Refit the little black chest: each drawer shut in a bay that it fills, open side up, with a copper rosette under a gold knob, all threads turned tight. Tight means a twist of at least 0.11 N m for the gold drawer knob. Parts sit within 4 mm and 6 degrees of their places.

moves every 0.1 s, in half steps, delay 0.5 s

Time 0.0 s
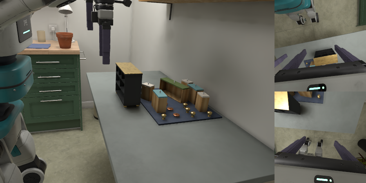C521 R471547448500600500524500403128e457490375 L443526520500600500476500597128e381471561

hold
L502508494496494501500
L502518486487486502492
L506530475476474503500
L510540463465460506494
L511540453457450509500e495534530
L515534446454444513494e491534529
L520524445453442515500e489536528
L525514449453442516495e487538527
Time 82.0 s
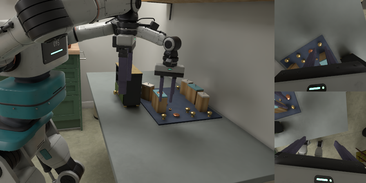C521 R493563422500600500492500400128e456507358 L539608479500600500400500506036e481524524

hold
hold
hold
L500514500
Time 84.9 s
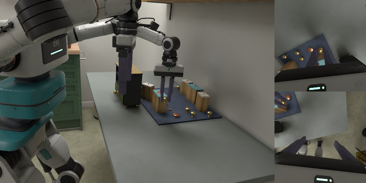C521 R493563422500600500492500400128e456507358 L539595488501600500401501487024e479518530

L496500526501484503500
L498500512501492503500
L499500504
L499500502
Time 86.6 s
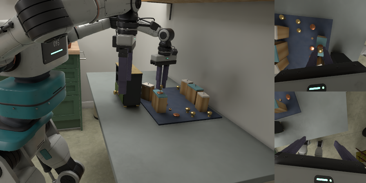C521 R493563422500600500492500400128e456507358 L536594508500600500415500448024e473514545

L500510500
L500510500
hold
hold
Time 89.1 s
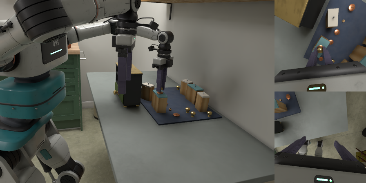C521 R493563422500600500492500400128e456507358 L536597507500600499575500566024e474523549

L501518503500614500500e498512506
L501518503500614500500e501512503
L501518503500614500500e501516504
L501518503500614500500e501512503
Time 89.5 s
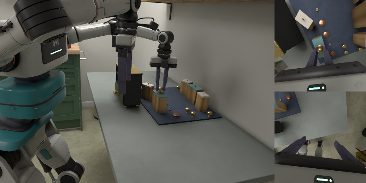C521 R493563422500600500492500400128e456507358 L536597507500600500599500485024e474525549

L501518503500612500500e502508501
L501518503500598500500
L501518503500578500500
L501518503500554500500
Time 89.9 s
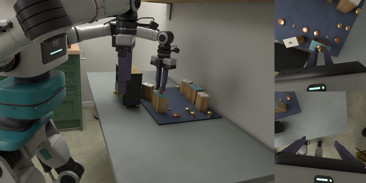C521 R493563422500600500492500400128e456507358 L536597507500600500553500415024e474526550

L501518503500530500510
L501518503502514501500
hold
hold
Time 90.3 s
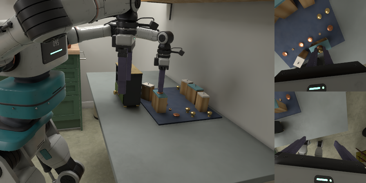C521 R493563422500600500492500400128e456507358 L536597507500600500482500402024e474527550

L500500500498492499500
L500500500498454499500
L502500501500412500500e501490496
L501500498500394500500
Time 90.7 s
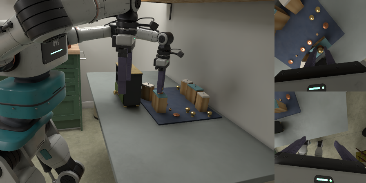C521 R493563422500600500492500400128e456507358 L536599508500600500468500405034e474529550

L501498498500390500500
L499500502500390500500e501492498
L500500500500392500500
L500498500500392500500
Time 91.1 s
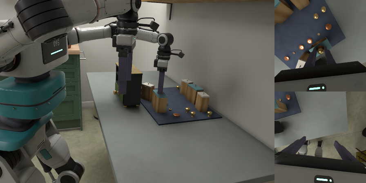C521 R493563423500600500492500400128e456507358 L536599508500600500503500400034e474528550

L500498500500390500500e501490496
L500500500499390502500
L500498500499392502500
L500500500502392501500e502492494
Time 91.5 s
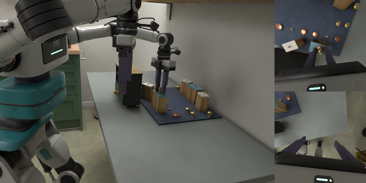C521 R493563422500600500492500400128e456507358 L536599508500600500583499444034e474527550

L500500500502390501500
L500498500500390500500
L500498500500390500500e499490497
L500498500500390500500
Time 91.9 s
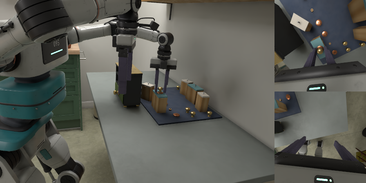C521 R493563422500600500492500400128e456507358 L536599508500600499599500514034e474525550

L500500500500392500500e496488499
L500500500500392500500
L500498500500390500500
L500500500500390500500e497486497
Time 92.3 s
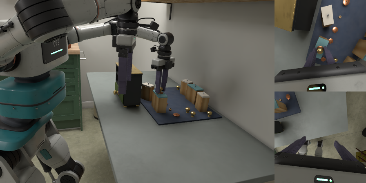C521 R493563423500600500492500400128e456507358 L536599508500600500555500584034e474523549

L500500500500392500500
L500498500500392500500
L500500500498398499478e499490497
L500500500498436499500
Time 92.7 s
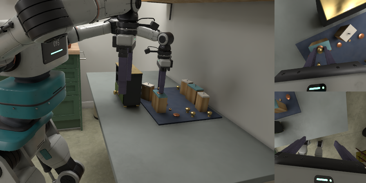C521 R493563422500600500492500400128e456507358 L536598508500600500474500597034e474521548

hold
hold
hold
hold
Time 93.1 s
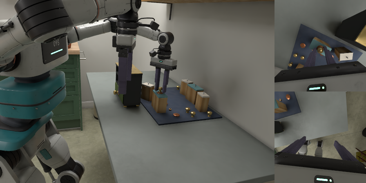C521 R493563422500600500492500400128e456507358 L536598508500600500412500547034e473519547

L500502500
L500506500500508500500
L500506500500546500500
L500508500500590500500
L500506500502608501500e504514501
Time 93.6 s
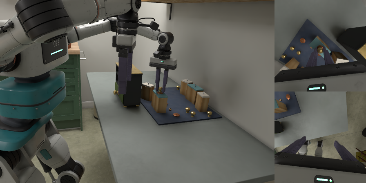C521 R493563422500600500492500400128e456507358 L536598508500600500408500539024e473518547

L500506500502612501500
L499508502500612500500e501508503
L499508502500612500500e502506501
L499508502502612501500e502510501
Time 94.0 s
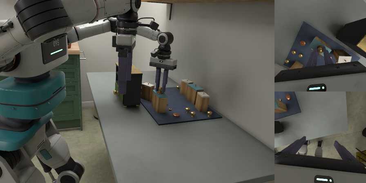C521 R493563422500600500492500400128e456507358 L536598508501600500427501568024e473520548

L499508502502612501500e501512503
L499508504502612501500e501510503
L499508504500612500500e501510503
L501508504500612500500e501510503
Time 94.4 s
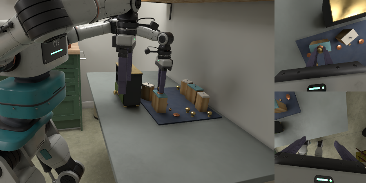C521 R493563422500600500492500400128e456507358 L536598507500600499503501600024e473522549

L501508504503612499500e501512503
L501508504503612499500e499508504
L501508504500612500500e501510503
L501508504500612500500e501510503
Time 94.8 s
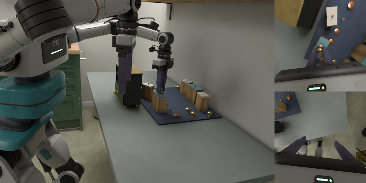C521 R493563422500600500491500400128e456507358 L536598507500600499578501563024e474523549

L501508504501612498500e498508506
L501508504501612498500e501510504
L503508505500612500500e499510504
L503508505500612500500e499510504
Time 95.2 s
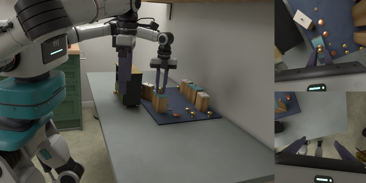C521 R493563422500600500492500400128e456507358 L536598507500600499596500472024e474525549

L501508503501610498500e499506504
L501508503500596500500
L501508503500578500500
L501508503500552500500
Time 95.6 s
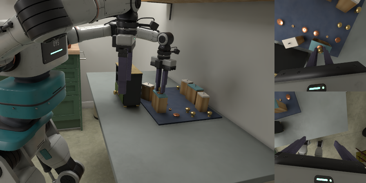C521 R493563422500600500492500400128e456507358 L536599507500600500552500414024e474527550

L501508503500530500510
L501508503500514500500
hold
hold
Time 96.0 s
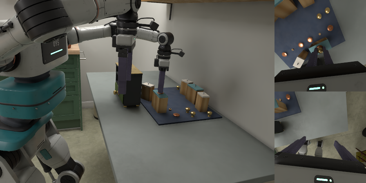C521 R493563422500600500492500400128e456507358 L536599507500600500477500403024e474528550

hold
hold
L500500500500492500500
L500500500500454500500
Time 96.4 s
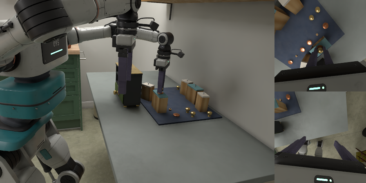C521 R493563422500600500492500400128e456507358 L536599507500600500468500405024e474528550

L500498500500412500500e498488499
L500498500500394500500
L500498500500392500500
L500500500500390500500e501494498
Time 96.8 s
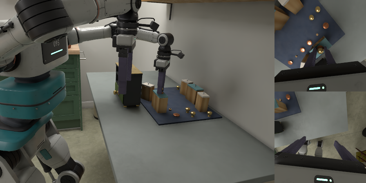C521 R493563422500600500492500400128e456507358 L536599508500600500471500404034e474529550

L500498500500390500500
L500498500500392500500
L500498500500392500500e501490496
L500498500499390502500
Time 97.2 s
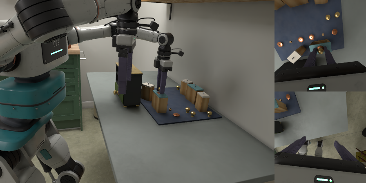C521 R493563422500600500492500400128e456507358 L536599508500600500543500410034e474527550

L500498500500390500500
L500500500500390500500e499488497
L500498500500390500500
L500496500499392502500
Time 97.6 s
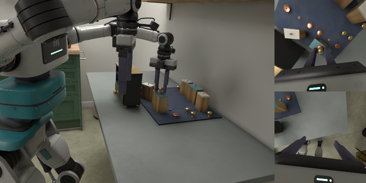C521 R493563422500600500492500400128e456507358 L536599508500600500596500472034e474526550

L500500500499392502500
L500500500500390500500e499490497
L500498500500390500500
L499496497500392500500e499488496
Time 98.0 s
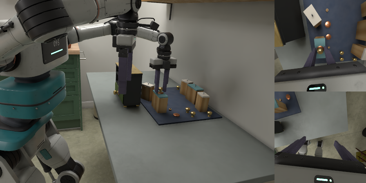C521 R493563422500600500492500400128e456507358 L536598508500600500578500563034e474524549

L500498500499392502500
L500500500499390502500e500488494
L499500502500390500500
L500498500500392500500
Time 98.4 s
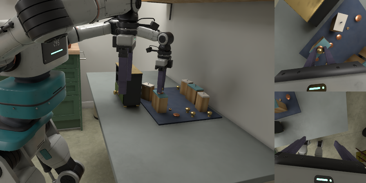C521 R493563422500600500492500400128e456507358 L536598508500600500516500599034e473522549

L500498500500398500478e499490496
L500500500500438500500
L500500500500480500500
hold
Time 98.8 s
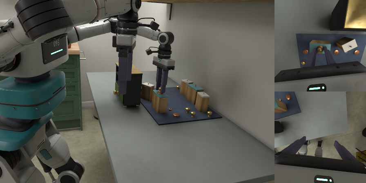C521 R493563422500600500492500400128e456507358 L536598508500600500437500577034e473520548

L500500500
hold
hold
L500504500
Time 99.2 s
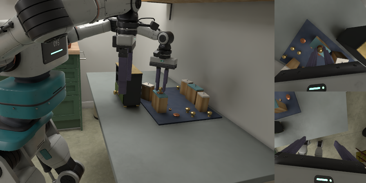C521 R493563422500600500492500400128e456507358 L536598508500600500408500538023e473518547

L500506500500508500500
L500508500500548500500
L500508500500590500500e501510504
L499508502500608500500e501508504
L499508502500612500500e500512506
L499508502500612500500e500514506
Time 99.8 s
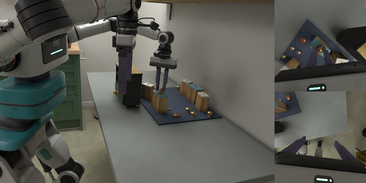C521 R493563422500600500492500400128e456507358 L536598508500600500409500541023e473519547

L499508502500612500500e501512504
L497508501500612500500e501510504
L497508503500612500500e503514505
L499508504500612500500e503512503
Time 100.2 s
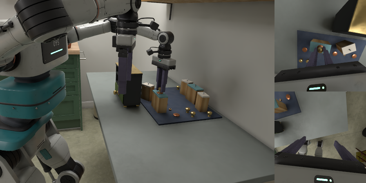C521 R493563422500600500492500400128e456507358 L536598507500600500462500592023e474520548

L499508504502612501500e501510503
L499508504502612501500e501512503
L499508504502612501500e499510504
L500508506500612500500e498510506
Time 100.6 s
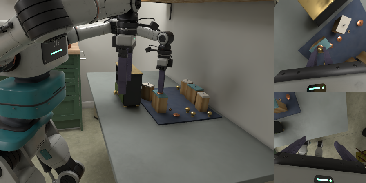C521 R493563422500600500492500400128e456507358 L536598507501600499554500584023e474522549

L500508506500612500500e501512504
L501508504502612501500e499510502
L501508504503612499500e502508501
L501508504501612498500e501510504
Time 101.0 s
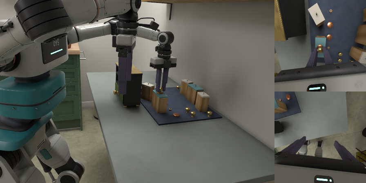C521 R493563422500600500492500400128e456507358 L536598507500600500597500525023e474524549

L501508504500612500500e499508504
L503508505500612500500e499506502
L503508505500608500500e499508504
L501508504500596500500e499506504
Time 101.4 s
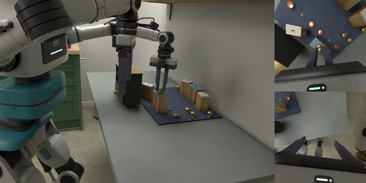C521 R493563422500600500492500400128e456507358 L536598507500600500582500443023e474526549

L501508503500578500500
L501508503500552500500
L501508503500530500511
L501508503500514500500
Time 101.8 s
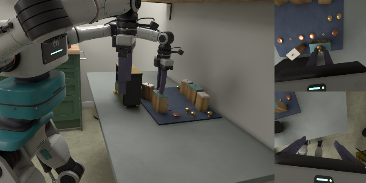C521 R493563422500600500492500400128e456507358 L536598507500600500512500401023e474527550

hold
hold
L502502501500492500500
L500498500501454498500
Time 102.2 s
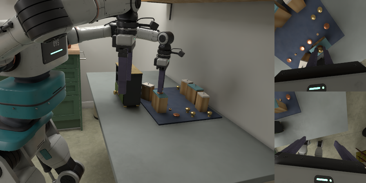C521 R493563422500600500492500400128e456507358 L536598507500600500470500405023e474528550

L500498500500410500500e497492501
L500498500500392500500
L500498500500390500500
L500500500500388500500e501494498
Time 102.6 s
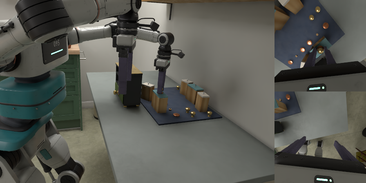C521 R493563422500600500492500400128e456507358 L536599508500600500471500404034e474528550

L500500500500388500500
L501498498500388500500e499490497
L500498500500388500500
L500498500500388500500
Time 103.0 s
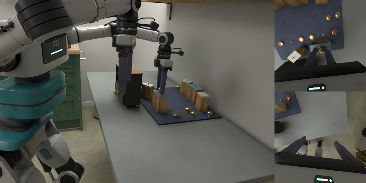C521 R493563422500600500492500400128e456507358 L536598508500600500545500411034e474527550

L500500500499388502500e502490494
L500500500499390502500
L500498500500390500500
L498500499500388500500e498490499
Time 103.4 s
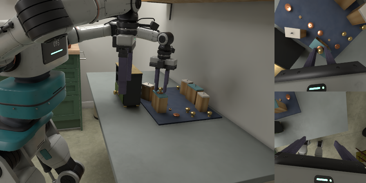C521 R493563422500600500492500400128e456507358 L536598508501600500599499487034e474525550

L500498500500388500500
L500498500500388500500
L500500500499388502500e500488494
L500500500499388502500
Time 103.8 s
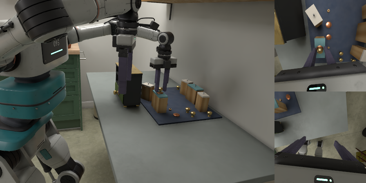C521 R493563422500600500492500400128e456507358 L536598508500600500582500558034e474524549

L500498500500390500500
L500498500500390500500
L500498500500388500500e499488496
L500500500500388500500
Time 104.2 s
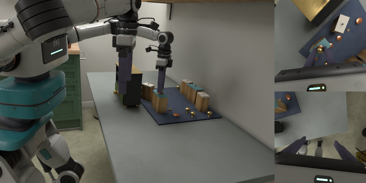C521 R493563422500600500492500400128e456507358 L536598508500600500509500600034e473522549

L500500500500388500500e500486494
L500500500500388500500
L500498500500396500478
L500500500500436500500
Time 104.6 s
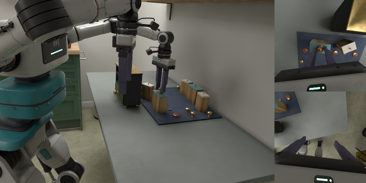C521 R493563422500600500492500400128e456507358 L536597508500600500423500564034e473520548

hold
L500500500
hold
hold
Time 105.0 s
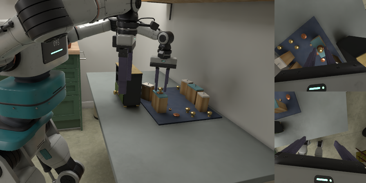C521 R493563422500600500492500400128e456507358 L536597508500600500400500496034e473517547

hold
hold
L500502500
L500504500500506500500
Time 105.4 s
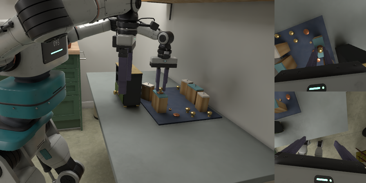C521 R493563422500600500492500400128e456507358 L536597508500600500401500487023e473517547

L500506500500546500500e500502500
L500506500500588500500
L500506500499606502500
L500506500499610502500e501512503
L500506500500610500500
L499506502500610500500
L499506502500610500500e504508501
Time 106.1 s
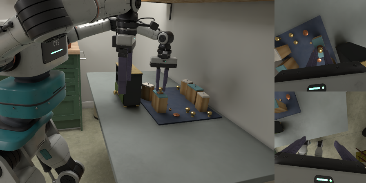C521 R493563422500600500492500400128e456507358 L536597508501600500402501521023e473518547

L499506502500610500500
L497506501500610500500
L499506502500610500500e501510503
L499506504502610501500
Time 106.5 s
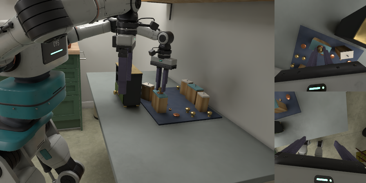C521 R493563422500600500492500400128e456507358 L536597507500600500441500581023e473521548

L499506504502610501500
L501506504500610500500e499506504
L501506504500610500500
L501506504501610498500
